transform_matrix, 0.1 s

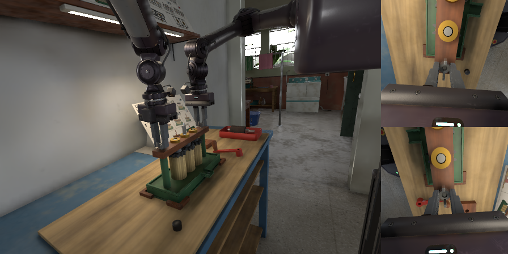R 471 -115 189, 0 0 -100, 100 -2 0, 21. L 478 136 190, 0 0 -100, -100 3 0, 21. Base. Camera 119 543 376, 51 -82 -26, -86 -50 -8
right matrix: 0.019 1.000 -0.005 0.471 1.000 -0.019 0.001 -0.115 0.001 -0.005 -1.000 0.189; gripper: 0.021
left matrix: -0.029 -1.000 -0.002 0.478 -1.000 0.029 -0.004 0.136 0.004 0.002 -1.000 0.190; gripper: 0.021
base: 0.000 0.000 0.000

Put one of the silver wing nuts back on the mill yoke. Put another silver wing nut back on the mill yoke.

right matrix: 0.020 1.000 -0.003 0.471 1.000 -0.020 0.000 -0.115 0.000 -0.003 -1.000 0.190; gripper: 0.046
left matrix: -0.029 -1.000 -0.001 0.478 -1.000 0.029 -0.004 0.136 0.004 0.001 -1.000 0.190; gripper: 0.043
